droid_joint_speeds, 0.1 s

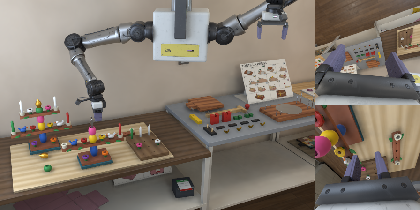R joints -2 81 -40 121 57 -60 -69, 281 -432 226, 0 0 -100, -93 -38 0, 34. L joints -9 124 23 106 126 -91 26, 405 414 719, 0 0 -100, 0 -100 0, 94. Torso joints 616. Base. Camera 1999 90 1037, -92 -10 -39, -11 99 0

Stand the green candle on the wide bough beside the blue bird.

[-0.31, -0.11, -0.17, 0.51, -0.74, -0.12, 0.98, 0.64, 0.00, 0.00, 0.00, 0.00, 0.00, 0.00, 0.00, 0.00, 0.000, 0.000, 0.000, 0.00]
